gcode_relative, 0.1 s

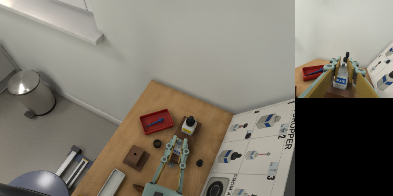R 677 541 966, -17 98 -4, 99 17 0, 23. Camera 749 260 1689, -31 46 -83, 87 49 -4

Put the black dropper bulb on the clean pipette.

G91 G1 X0.0 Y0.0 Z5.9
